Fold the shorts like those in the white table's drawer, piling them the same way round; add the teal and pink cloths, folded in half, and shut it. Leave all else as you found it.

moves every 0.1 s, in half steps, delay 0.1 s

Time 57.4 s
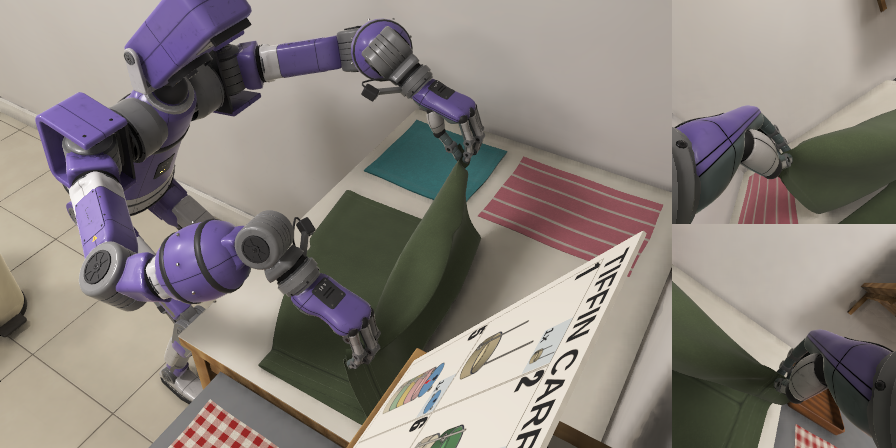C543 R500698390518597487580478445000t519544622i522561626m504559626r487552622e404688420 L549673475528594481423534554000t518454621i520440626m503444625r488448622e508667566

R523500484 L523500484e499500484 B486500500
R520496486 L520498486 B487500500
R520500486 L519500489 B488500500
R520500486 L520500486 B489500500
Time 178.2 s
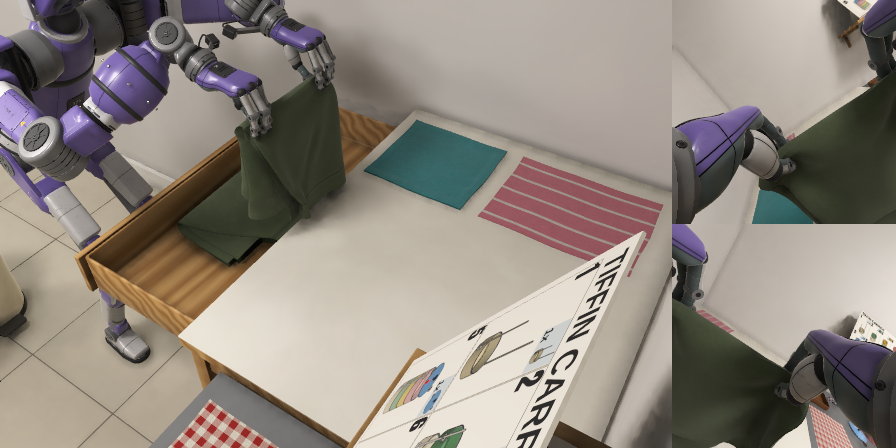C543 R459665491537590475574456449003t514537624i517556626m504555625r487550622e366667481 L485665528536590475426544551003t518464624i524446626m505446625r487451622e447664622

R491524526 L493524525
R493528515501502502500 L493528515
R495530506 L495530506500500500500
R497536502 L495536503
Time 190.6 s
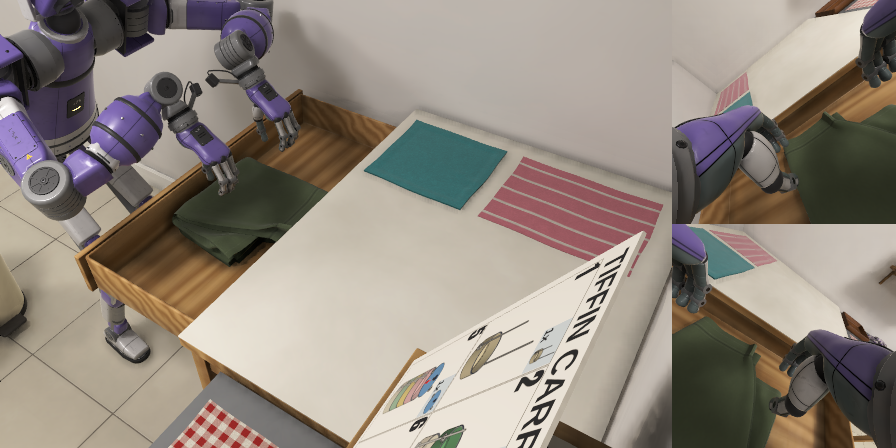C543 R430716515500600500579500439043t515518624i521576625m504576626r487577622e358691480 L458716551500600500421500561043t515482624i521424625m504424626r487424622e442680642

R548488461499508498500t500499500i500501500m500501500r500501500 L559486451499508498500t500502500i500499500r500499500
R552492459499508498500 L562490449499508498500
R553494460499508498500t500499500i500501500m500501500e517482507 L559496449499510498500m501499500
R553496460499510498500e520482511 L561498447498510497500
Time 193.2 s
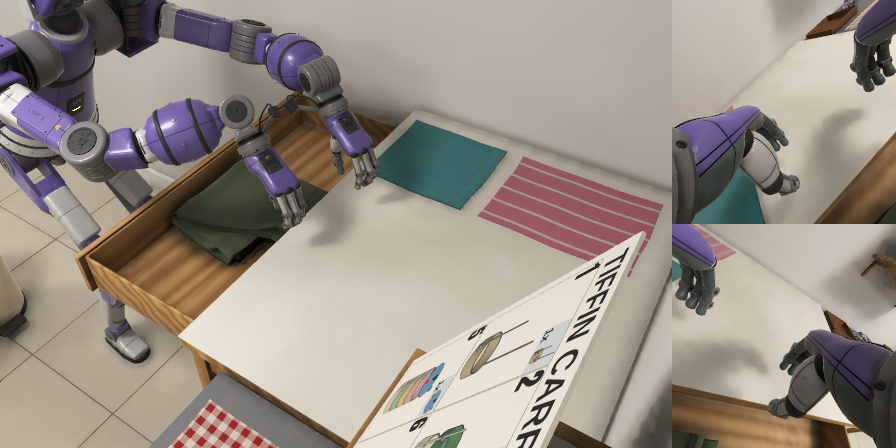C543 R467715487503600497564496423048t514516624i521578625m504578626r487579622e376679494 L500715514502600497436504577048t514485624i521422625m504421626r487421622e443677596

Le487530482
Le485530479
Le484530477
Le483528475
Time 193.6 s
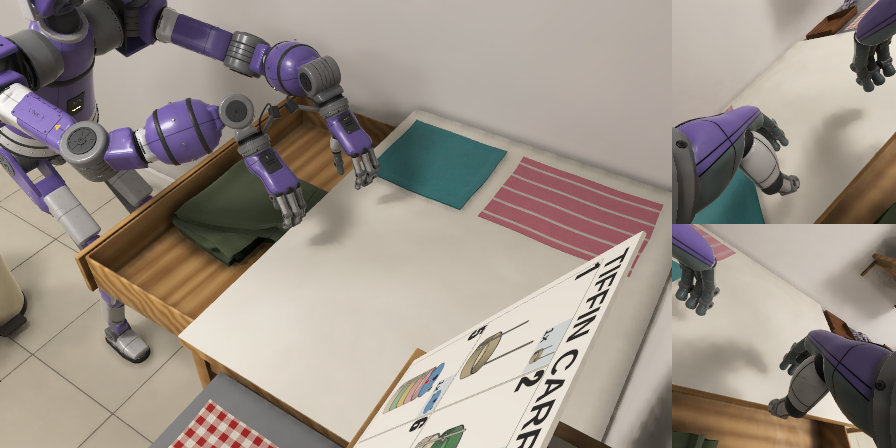C543 R467714487503600497564496423048t514516624i521578625m504578626r487579622e376679494 L500715514502600497436504577048t514485624i521422625m504421626r487421622e440683593

Le484522474
Le480520472
Le484516477
hold
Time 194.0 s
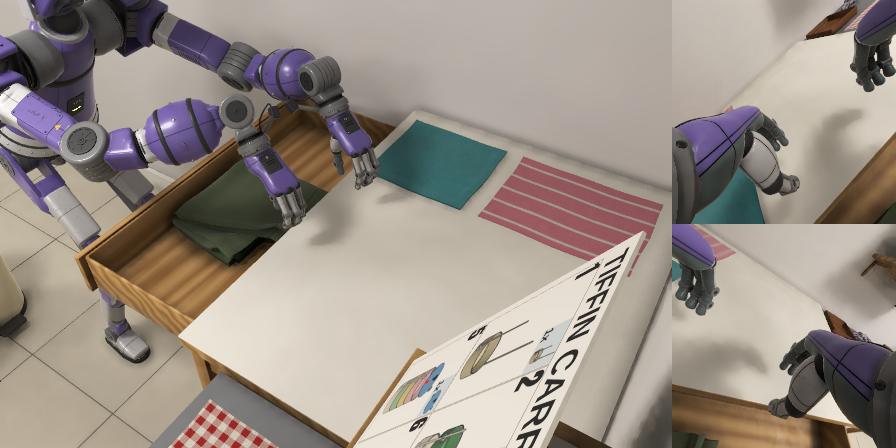C543 R467714487502600497564496423048t514516624i521578625m504578626r487579622e376679494 L500715514502600497436504577048t514485624i521422625m504421626r487421622e437689587

hold
hold
B502501501
B508504507
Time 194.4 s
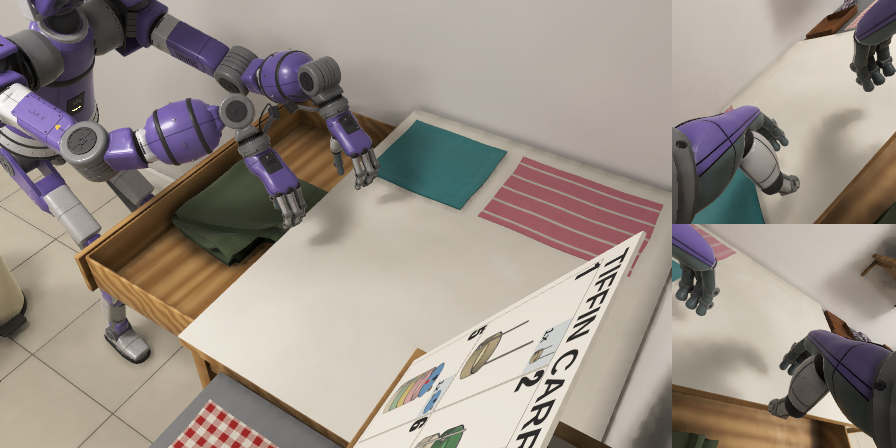C543 R467715487502600497564496423048t514516624i521578625m504578626r487579622e376679494 L500715514502600497436504577048t514485624i521422625m504421626r487421622e436690586

B520510517
B533517529
B545524539
B552529545
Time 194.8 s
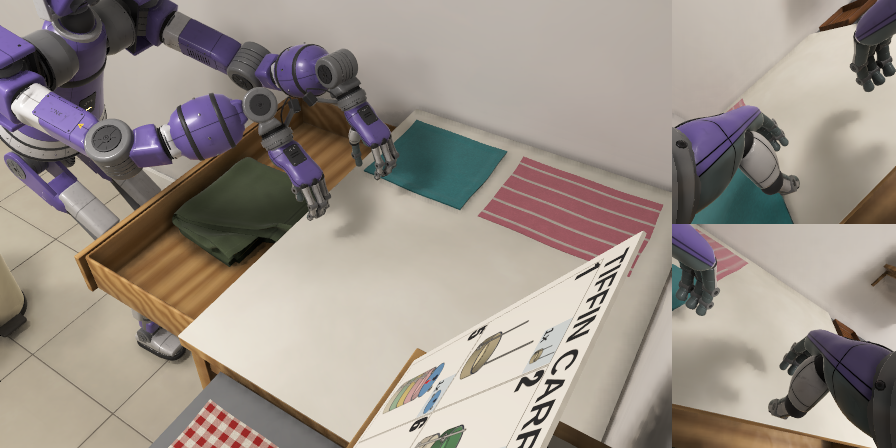C543 R483714494503600498568496427048t514516624i521578625m504578626r487579622e388679495 L514714523503600497432504573048t514485624i521422625m504421626r487421622e444690590

B554530548
B553529547
B549527543
B541523536
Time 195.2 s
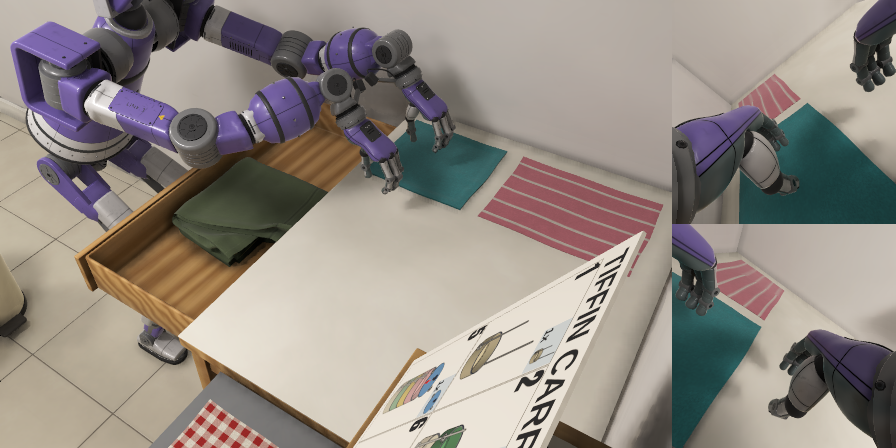C543 R520715515503600498578496437048t514516624i521578625m504578626r487579622e425679503 L548715548503600497423504563048t514485624i521422625m504421626r487421622e468690604

B529516526
B516509515
hold
hold
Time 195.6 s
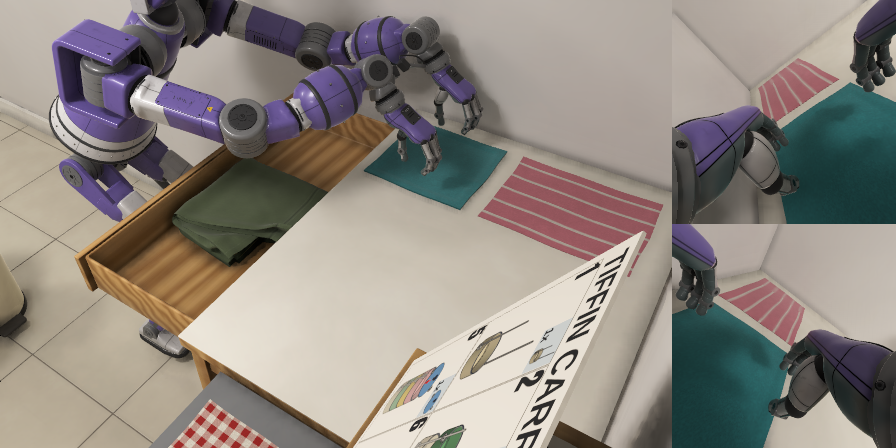C543 R538715527503600498582497442048t514516624i521578625m504578626r487579622e447679510 L563715561502600497419503558048t514485624i521422625m504421626r487421622e482689614

hold
hold
hold
hold
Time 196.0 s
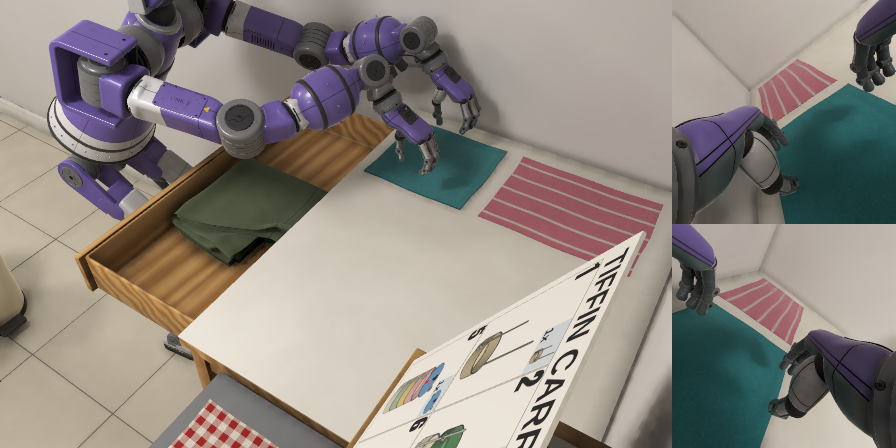C543 R537715526503600498581496442048t514516624i521578625m504578626r487579622e447679510 L562715561503600498419504558048t514485624i521422625m504421626r487421622e481690614

hold
R504514505501500502500 L504514505
R510530509 L510530509501500502500
R512536510501502504500 L512536510503500503500
R511532507 L510530509503502503500
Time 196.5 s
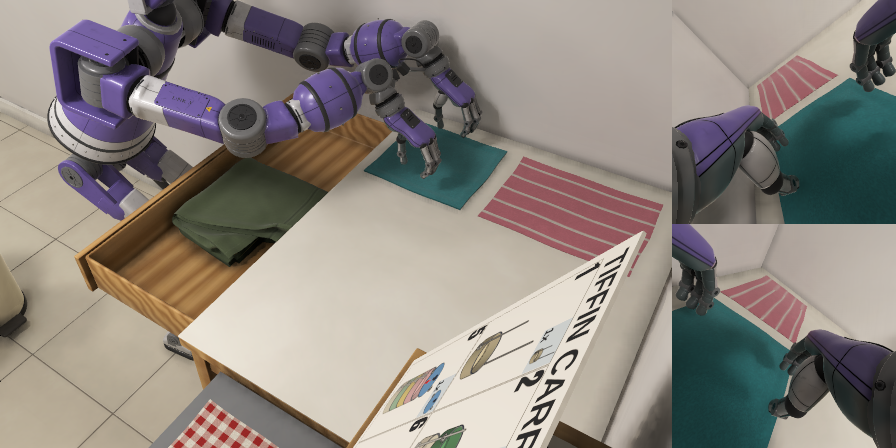C543 R538719528502600499581498442048t514516624i521578625m504578626r487579622e447680512 L563719562502600498419503558048t514485624i521422625m504421626r487421622e481690614

R507528506503500501500 L507528506
R504526505503500501500 L504526505501500502500
R503522503 L503522501
R500520500 L503518501
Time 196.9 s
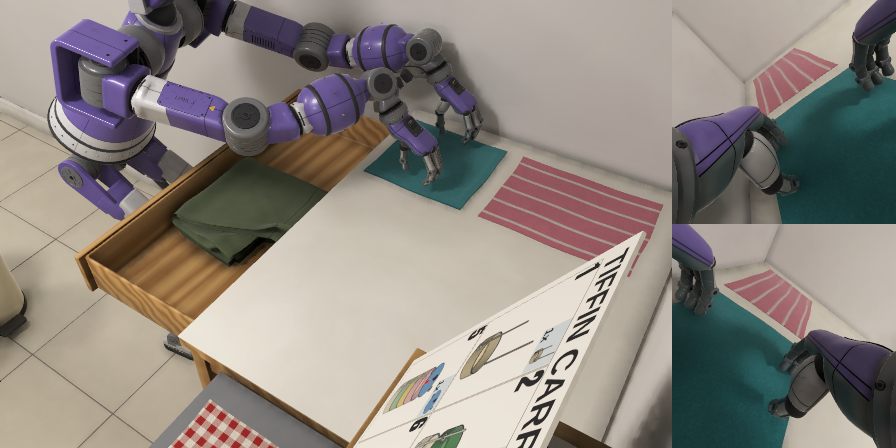C543 R539724529500600500581500441048t514516624i521578625m504578626r487579622e448682515 L564724563500600500419500559048t514485624i521422625m504421626r487421622e481689613

R499516498 L500518500
R499514498 L500514500
R500512500 L500512500
R500510500 L500510500
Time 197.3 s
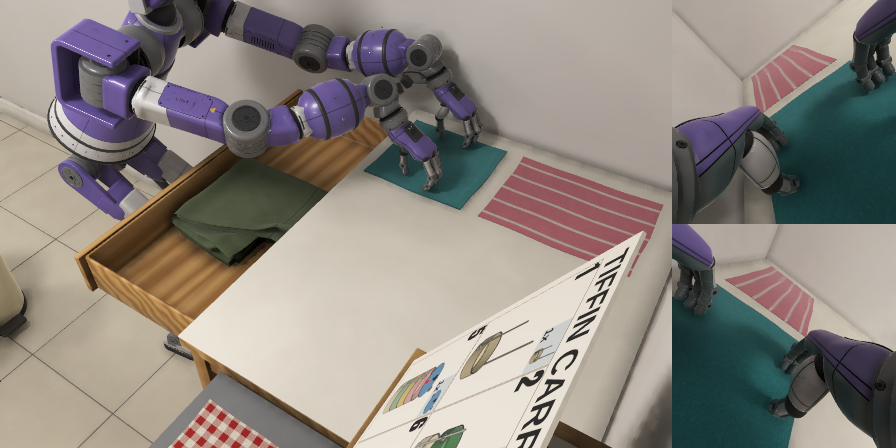C543 R539727529500600500581500441048t514516624i521578625m504578626r487579622e448683516 L564727563500600500419500559048t514485624i521422625m504421626r487421622e481690613

R500508500
Rt501500500 Lt501500500
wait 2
Rt501503500i500498500m500499500r500495500 Lt501496500i500502500m500501500r500505500
Rt501511498i500494499m500497499r500494500 Lt501489499i500506499m500504499r500506500
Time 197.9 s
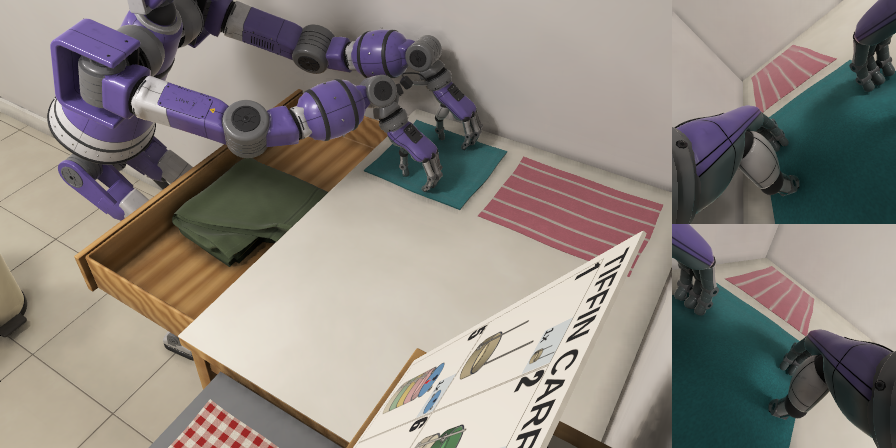C543 R539728529501600500581499441048t515516624i521578625m504578625r487578622e448684516 L564728563501600499419501559048t515485624i521422625m504422625r487421622e481691613

Rt502518497i499490499m500494499 Lt502482498i499510499m500506499
Rt501518497i499490499m500494499r500497500 Lt501482497i499510499m500506499r500504500
Rt501517496i500490498m500493499r500496500 Lt501484496i500510498m500507499r500505500
Rt500507499i500494499m500495500r500495500 Lt500494499i500506499r500506500
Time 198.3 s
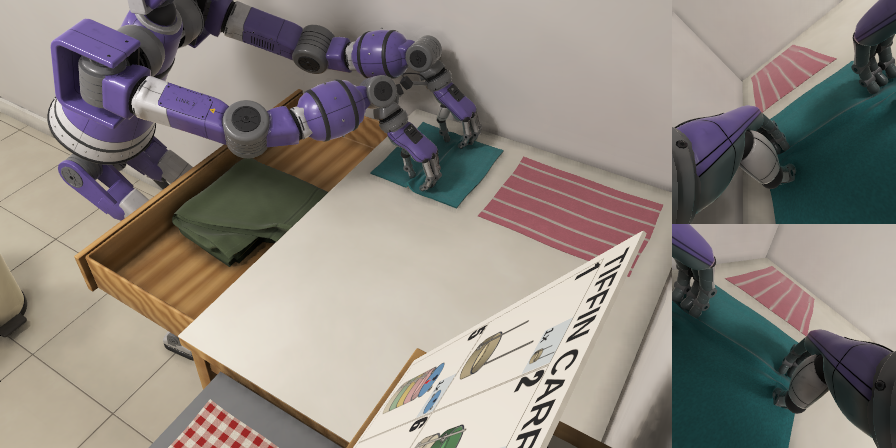C543 R539728529501600500581500441026t516531622i521570624m504573624r487573622e448684516 L564728563501600499419501559025t516469622i521431625m504427624r487427622e481691613

Rt500500501i500497500m500496500r500494500 L501504502t500499500i500503500m500503500
Rt499495502m500498501r500495500 Lt499508502i500498501m500499501r500500499
Rt499494502i500500501r500496500 Lt499513503i500494502m500497502r500496500
Rt499495502m500499501r500497500 L501504502503500501500t499514503i500493502m500496502r500495500
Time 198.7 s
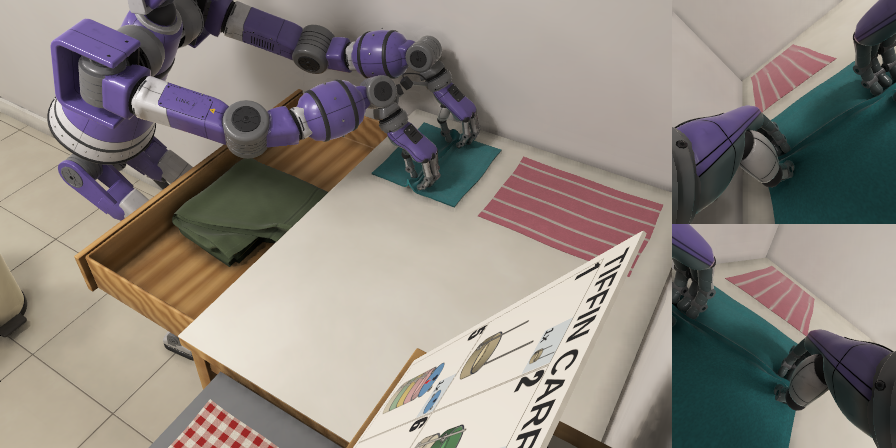C543 R539728529501600500581499441016t516535622i521565624m504567624r487565622e448684516 L564728563501600499419501559018t516466622i521435624m504432624r487432621e481691613

R500504500t500495502i500501501r500497500 Lt499511502i500493501
Lt500508501i500494500m500497501
Rr500498500 Lt500506501i500495500m500497501
Rm500499500
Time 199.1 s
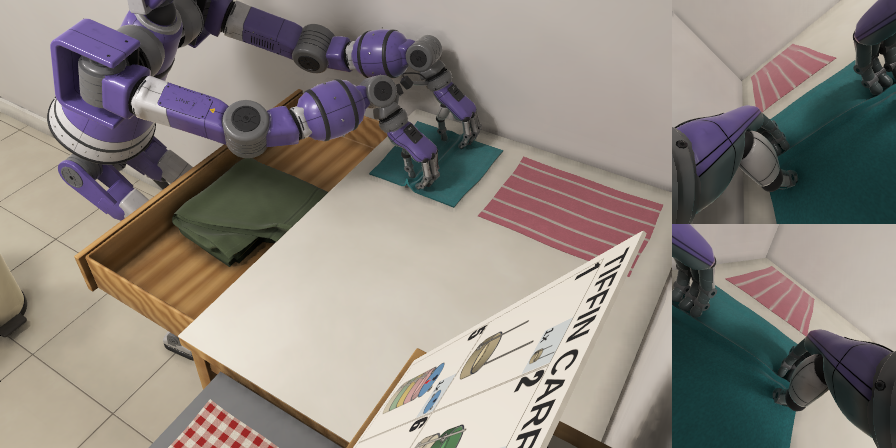C543 R539728529501600500581499441020t515531624i521565625m504567625r487562622e448684516 L564728563500600500419500559035t515479624i521428625m504429625r487428622e481690612

Rt500498500 Lt500496500i500501500m500501500r500505500
Rt500496501i500502501m500501501r500504500 Lt501486497i500506499m500503499r500506500
Rt500494501i500504501m500503501r500507500 Lt502477494i500511498m500506498
Rt500494501r500508500 Lt502477493i500512497m500507498
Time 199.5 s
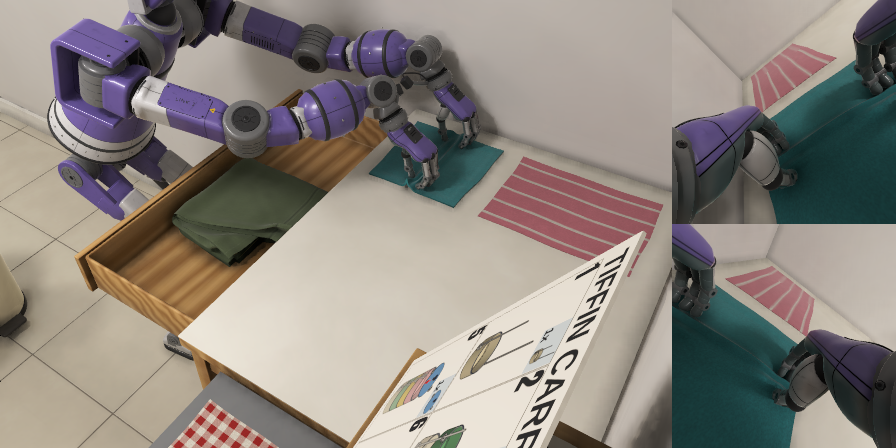C543 R539728529501600500581500441020t515530624i521565625m504566625r487562622e448684516 L564728563500600500419500559032t515476624i521429625m504429625r487432622e481690612

Rt500494500i500505500m500504500 Lt501488496i500508498r500502500
Rt500495500 Lt500500501i500502500m500502500r500503500
Rt500496500i501504500m500503500 Lt499505503i500500501m500500501r500503500
Rt500497501 Lt499507503i500498501
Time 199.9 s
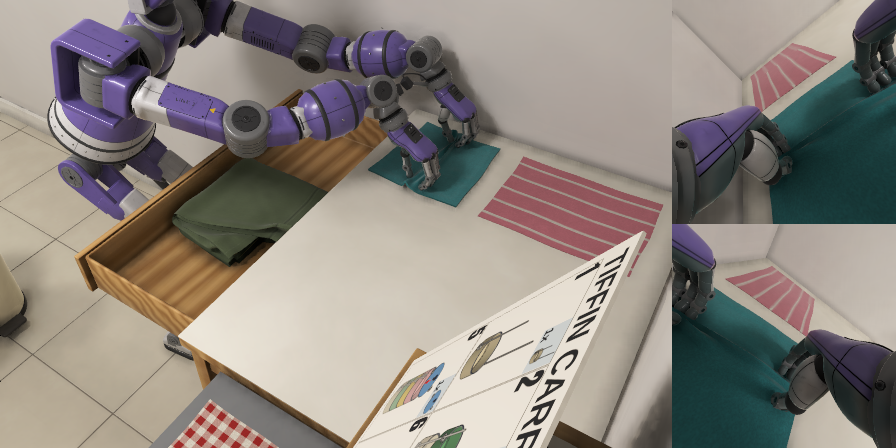C543 R539728529501600500581500441030t515524624i521569625m504569625r487570622e448684516 L564728564500600500419500559007t516459620i521438623m504436623r487436622e481690612

Rt500502500i500499500m500500501r500496500 Lt499506502i500498501m500499501
Rt501514497i499492498m500496499r500495500 Lt499507502i500497501m500498501r500498500
Rt502525492i499486496m500493498 Lt499509502i500496501m500497501r500496500
Rt502527491i499485496m500492498r500497500 Lt500509502i500496501r500495500
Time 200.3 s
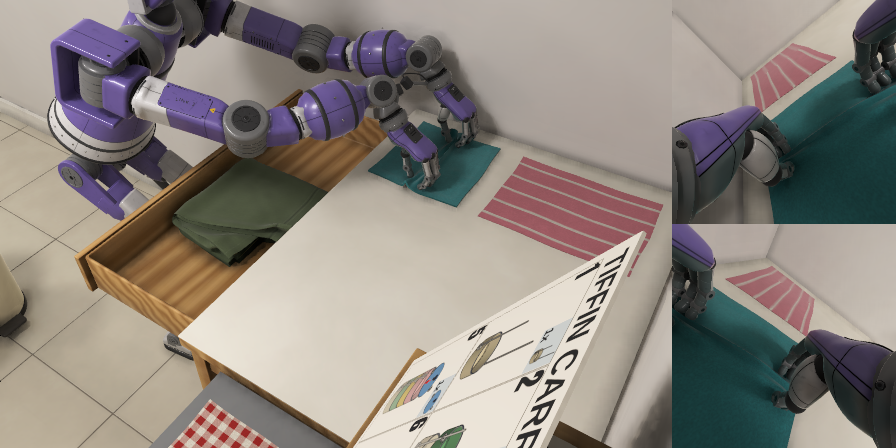C543 R539728529501600500581500441021t516531623i521565624m504568624r487566622e448684516 L564728564500600500419500559015t515466623i521437624m504436624r487436622e481690612

Rt502519493i500489497m500493499r500497500 Lt500505501i500498501m500500501r500499500
Rt501512496r500497500 Lt500498500m500499501r500504500
Rt501509497i500491498r500496500 Lt501491498i500502499m500501500
Rt500504499i500493499m500498500r500496500 Lt501486497i500505499m500502500
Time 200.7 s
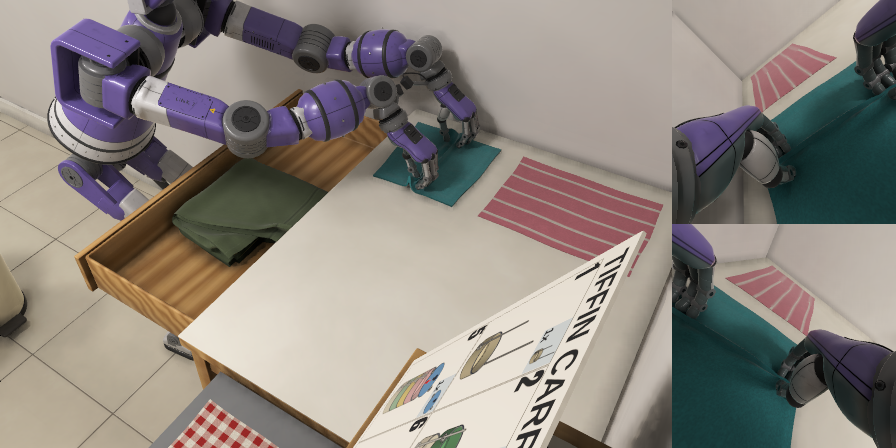C543 R539728529501600500581500441004t517543620i521561623m504562623r488562622e448684516 L564728563500600500419500559020t515470624i521435625m504434625r487435622e481690612

Rt500503499i500494499 Lt502480493i499510497m500505498
Rt499502500i500495499r500498500 Lt502479491i499512496m500506498r500501500
Rt500508498i500492498m500497500r500498500 L500504500t502481492i499512496m500506498r500502500
Rt500509497
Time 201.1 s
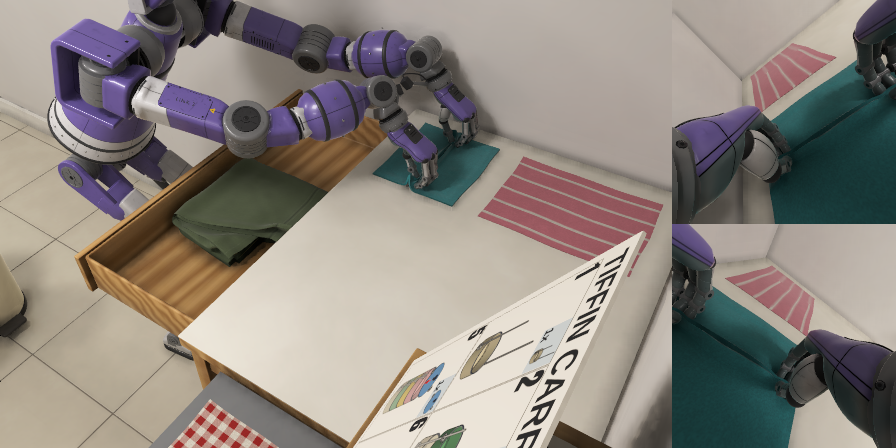C543 R539728529501600500581500441004t517541621i521560624m504561624r487559622e448684516 L564728563500600500419500559003t516457620i521439623m504438623r488438622e481690612

Rt501517492i499486495m501494498r500498500 Lt503482492i500512496m501505499r500502500
Rt502519492i499485495m501493498 Li500514496m501506499r500502500
Rt502520490i499484494 Lt503482491r500502500
Rt502521490r500499500 Lt502481491i499515495m500506498r500502500
Rt502522490i499483494m500493497r500498500 Lt502480490m500507498r500502500
Lt502479490i499515495r500502500
Rm500492497
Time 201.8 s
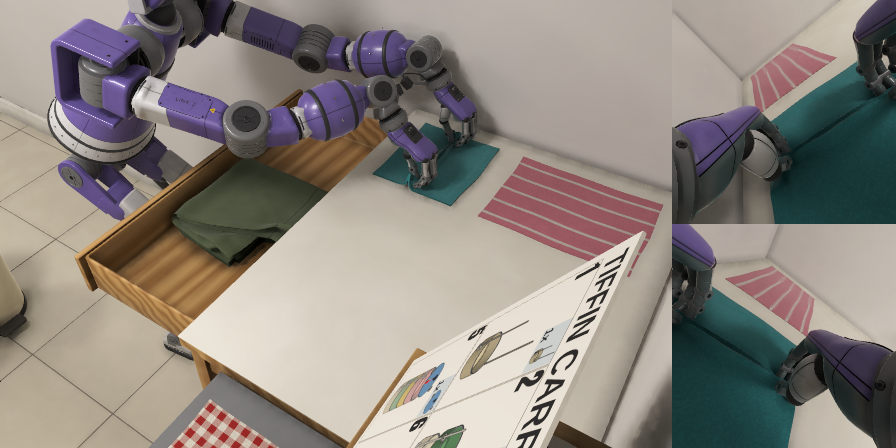C543 R539728529501600500581499441001t517542622i521559625m505558624r488555622e448684516 L564728563500600500419500559001t516457621i520440624m504441624r488442622e481690612

Rt502523489i499482493r500498500 Lt503479490
Rm500492497 Lt503478489i500516494m500507497r500501500
hold
Ri501481493m500492497 Lr500501500
Lm500507497
hold
Rt502524488m501492496r500499500
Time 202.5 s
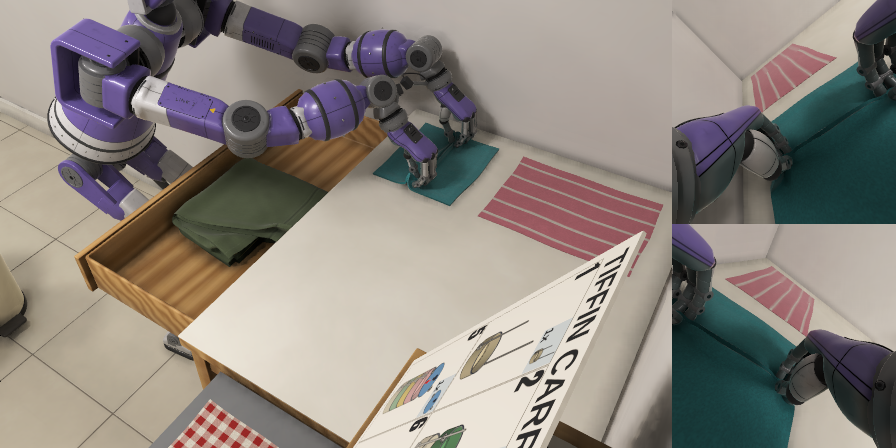C543 R539728529501600500581499441000t517542622i522558625m504557625r488553622e448684516 L564728563500600500419500559001t516457622i521440625m504441624r488444622e481690612

hold
R500504500 L500504500
R500502500t501525488 L500500500
R501496502 L500494500
R501488502i497482492m500492497 L500488500
R500478500r500499500 L500476500
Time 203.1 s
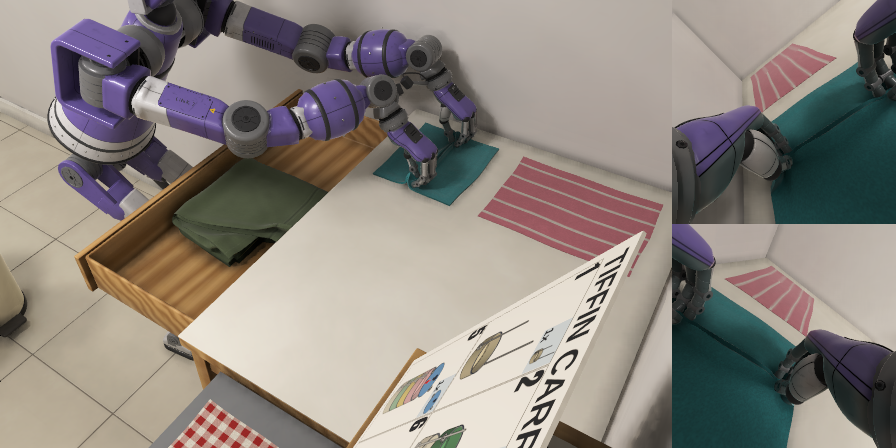C543 R539728529501600500581500441000t518542622i523558626m504556624r487552622e448684516 L564728563500600500419500559001t516457622i521440625m504442624r488444622e481690612

R499466498i496481492 L499466498r500501500
R497456497 L497458497m501507497
R496452495 L494454496
R493452494t503525488i500480492 L494450496
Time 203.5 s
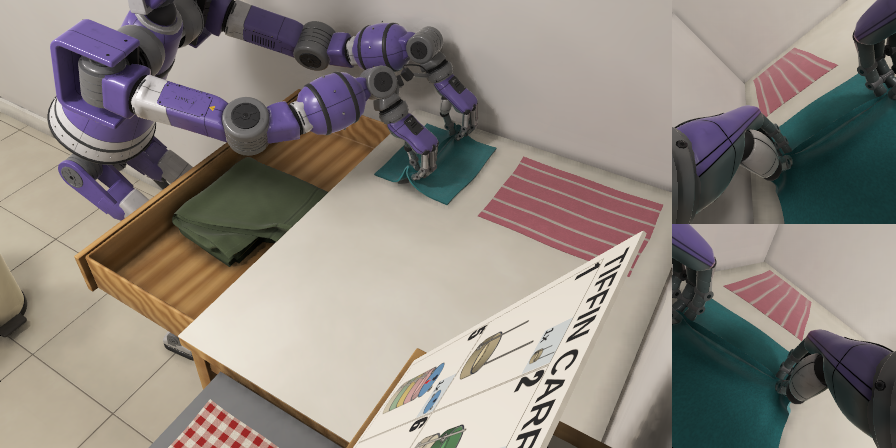C543 R539721529500600500581500441000t516543622i520559626m504555625r488551622e448681515 L564722563500600501419500559001t517457622i522440625m504442624r488445622e482688612

R493456494 L493454494
R491460493e501476485 L493460492i498516494
R490464489m501492496r500499500 L490464491
R489464487i498479491m501491496 L489464487
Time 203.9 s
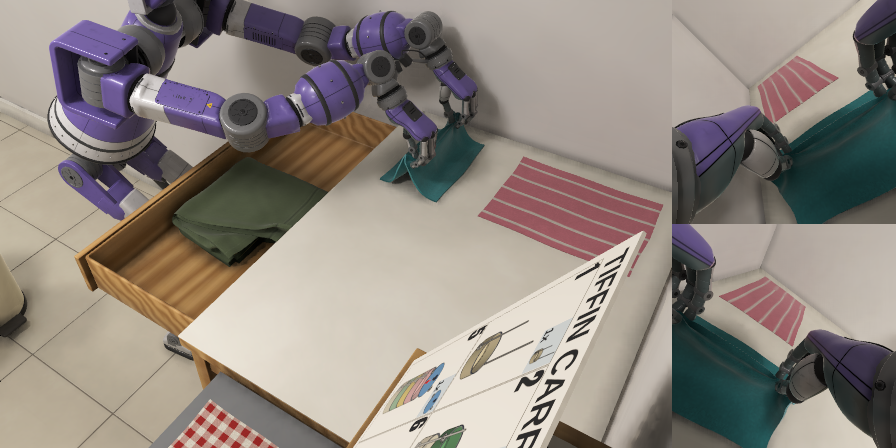C543 R537712528500600500581500441000t516543623i521558626m504556625r488551622e448677513 L563712562500600500419500559001t517457622i521440625m504442624r488445622e482685612

R487466488501500502500t502526487 L486466486t503477489
R484468485 L484468485i500517494
R480472482 L482472485
R477474479 L479474482m500508497
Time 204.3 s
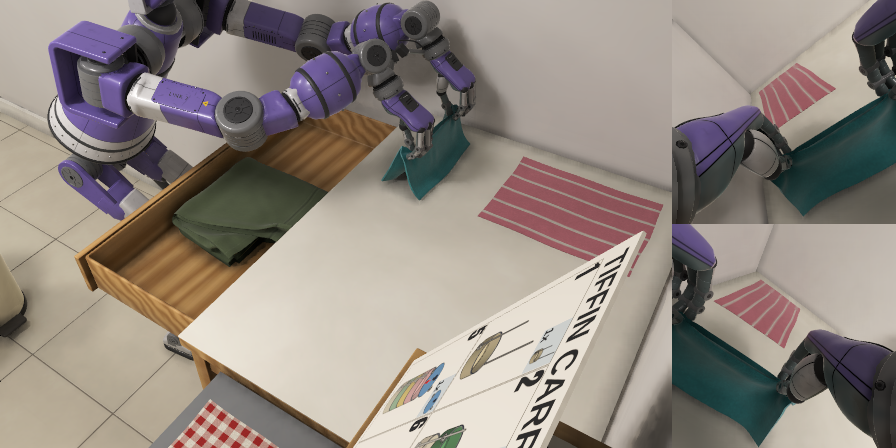C543 R535705525500600500581500441000t514543623i518559626m503555625r488550622e447674509 L560705559500600500419500559000t516456622i521440625m504442624r488445622e483683611

R475474477 L475474477r500501500
R471476474 L471476474t502476488
R468478471 L469478473i498518493
R472484476 L475484477
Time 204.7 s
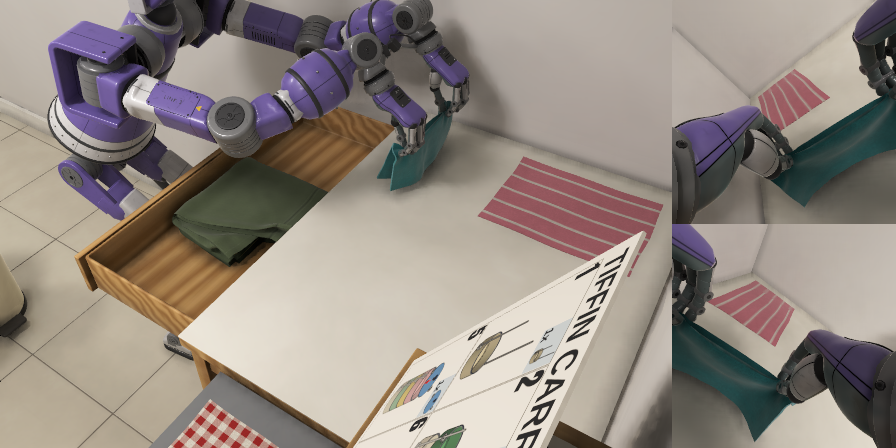C543 R530699520500600500581500441000t514543623i518559626m503555625r488550622e444674502 L555700555500600501419500559000t517457622i522441625m504443624r488446622e482683609

L485494488
Lm501508497
Lr500501500
R500500500
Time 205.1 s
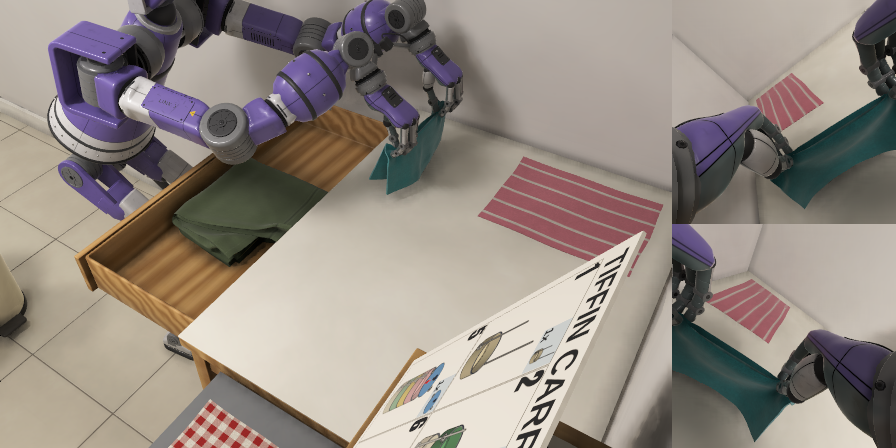C543 R526697517500600500581500441000t514543623i518559626m503555625r488550622e442674498 L551697552500600500419500559000t517457622i522441625m504443625r488446622e482684608

L500498500t502475488
R499500498
R497500499 L500498500
Lt502475487i498519492m500509496
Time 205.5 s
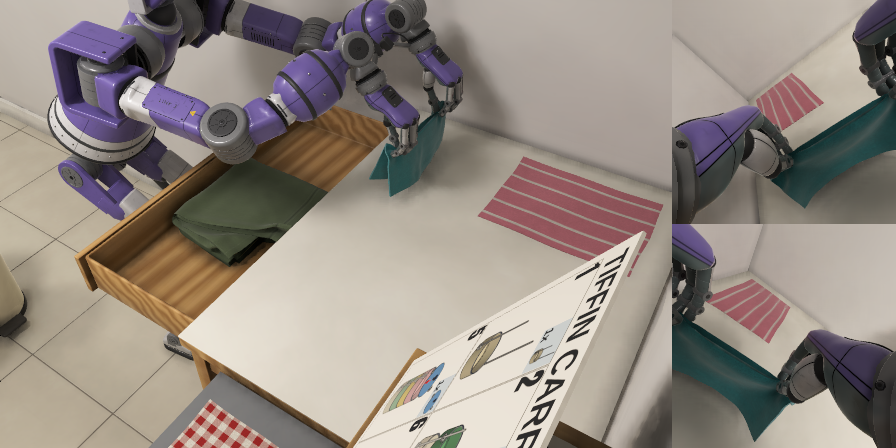C543 R526697517500600500581500441000t514543623i518559626m503555625r488550622e442674498 L551697552500600500419500559000t517457623i522441626m505443625r488447622e482684608

Lr500501500
R499500498
hold
hold
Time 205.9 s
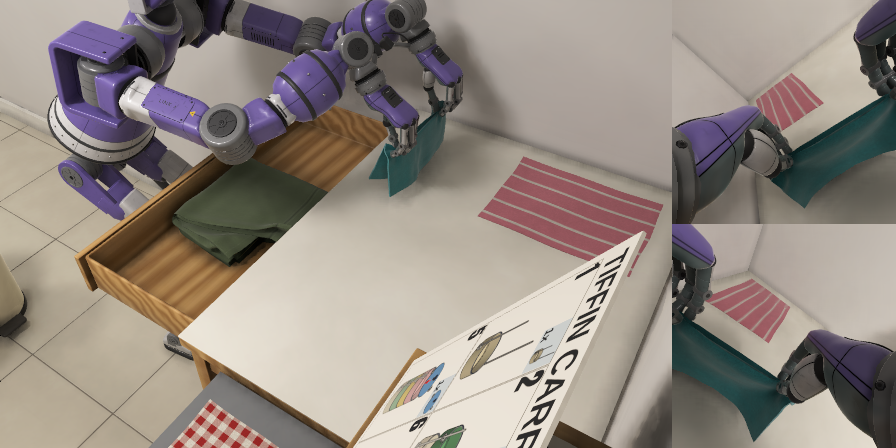C543 R526697517500600500581500441000t514543623i518559626m503555625r488550622e442674498 L551697552500600500419500559000t517456623i522440626m504443625r488448622e482684608

hold
hold
hold
hold
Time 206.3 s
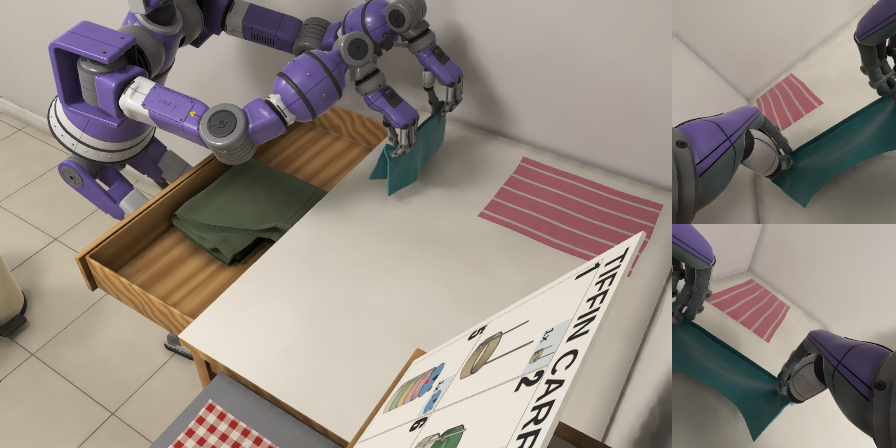C543 R526697517500600500581500441000t514543623i518559626m503555625r488550622e442674498 L551697552500600500419500559000t517456623i522440626m504443625r488448622e482684608

hold
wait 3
B498500499
B490500491
B476500477
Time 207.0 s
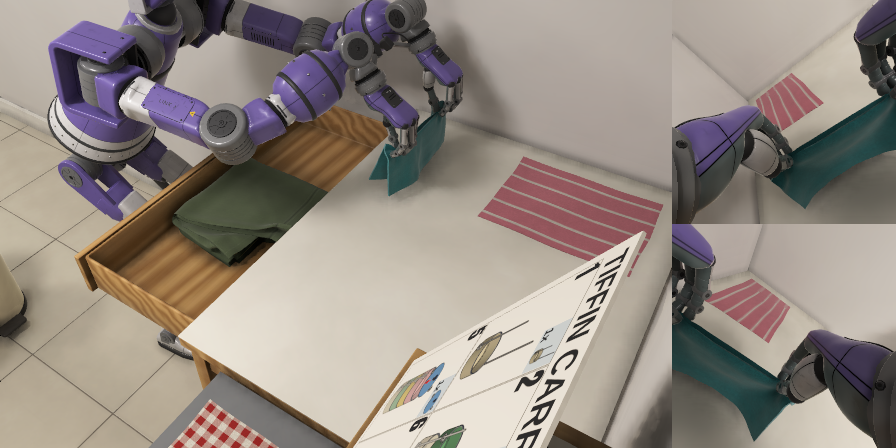C543 R526698517500600500581500441000t514543623i518559626m503555625r488550622e442674498 L551697552500600500419500559000t517456623i522440626m504443625r488448622e482684608

B460500463
B447501451
B441501446
B441502445
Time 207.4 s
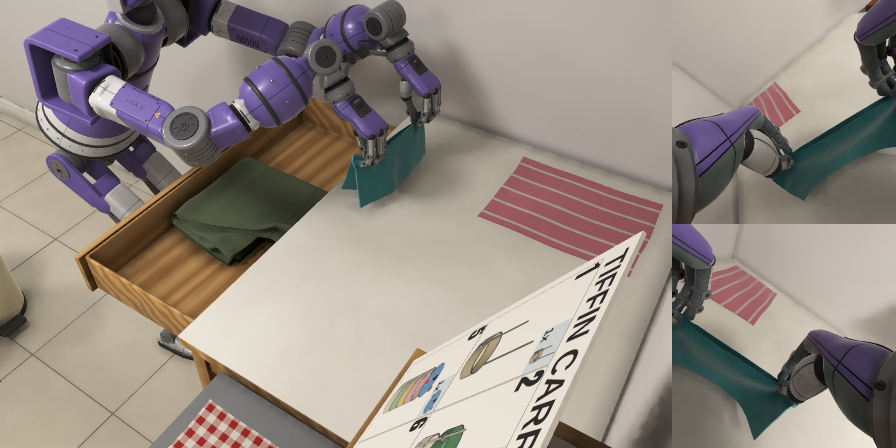C543 R505698508500600501575501434000t514543623i518559626m503555625r488550622e420674497 L534697540500600501425499566000t517456623i521440626m504443625r488448622e470684603

B448501451
B459501460
B473501474
hold
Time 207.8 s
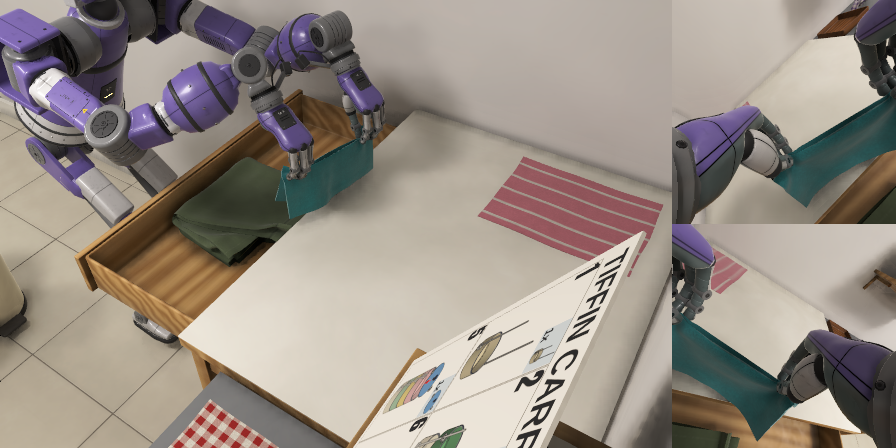C543 R471697499500600500565500424000t514542623i518558626m503555625r488550622e386674500 L504697527500600500435500576000t517456623i521440626m504443625r488448622e450684597

hold
L506504498
hold
hold
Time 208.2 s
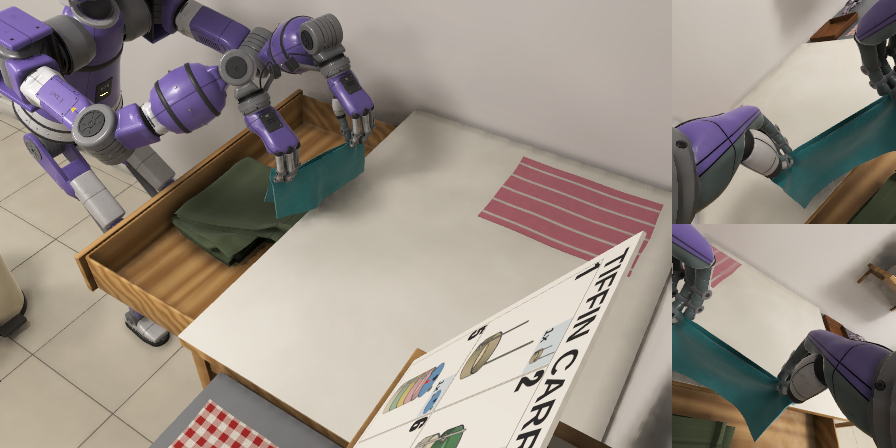C543 R467698498500600500563500423000t514542623i518558626m503555625r488550622e382674501 L501697525500600500436500577000t518456623i521440626m504443625r488448622e448684597

hold
hold
hold
hold
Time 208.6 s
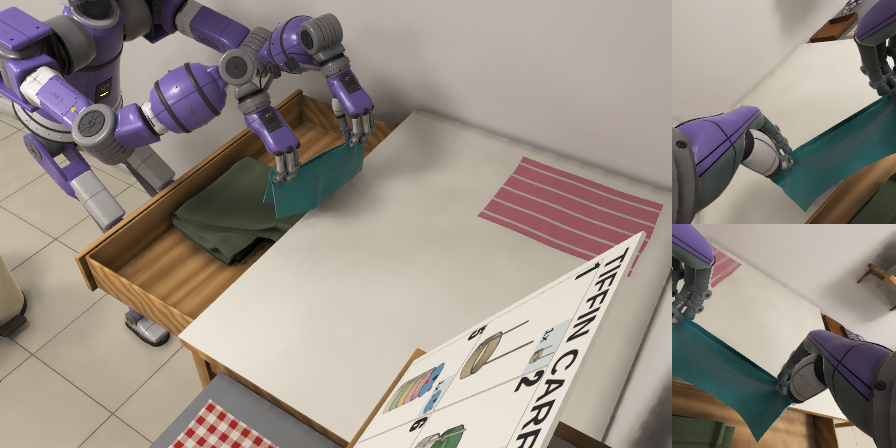C543 R467697498500600500563500423000t514542623i518558626m503555625r488550622e382674501 L501697525500600500436500577000t518456623i521440626m504443625r488448622e448684597

hold
R500500500 L500500500
hold
hold
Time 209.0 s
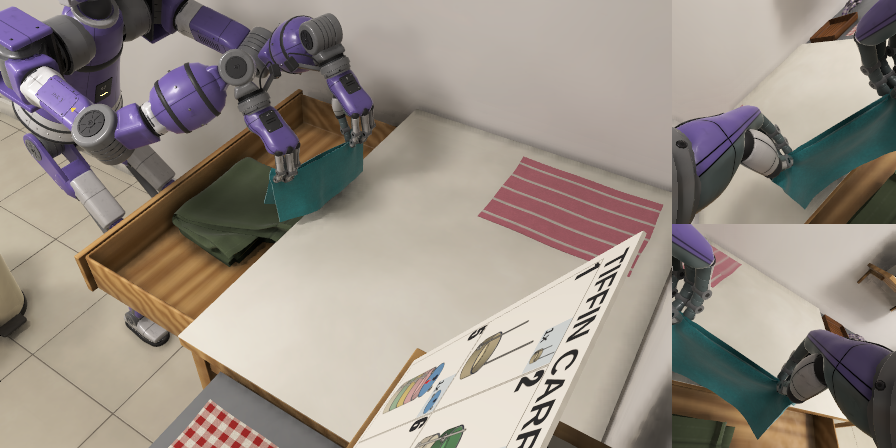C543 R467697498500600500563500423000t514542623i518558626m503555625r488550622e382674501 L501697525500600500436500577000t518456623i521440626m504443625r488448622e448684597

hold
hold
hold
hold
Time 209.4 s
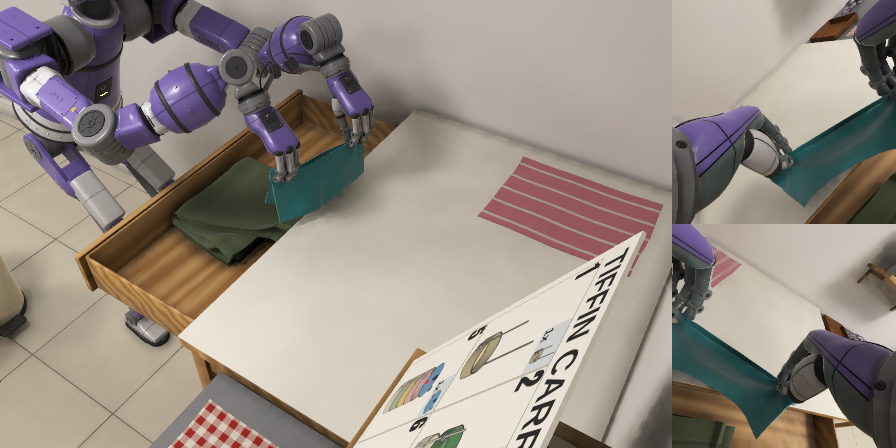C543 R467697498500600500563500423000t514542623i518558626m503555625r488550622e382674501 L501697525500600500436500577000t518456623i521440626m504443625r488448622e448684597

hold
hold
hold
hold
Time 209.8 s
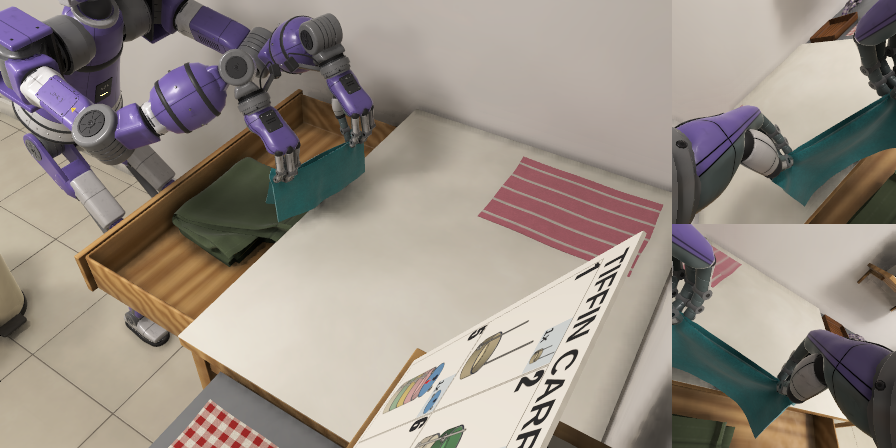C543 R467697498500600500563500423000t514542623i518558626m503555625r488550622e382674501 L501697525500600500436500577000t518456623i521440626m504443625r488448622e448684597

hold
hold
hold
hold
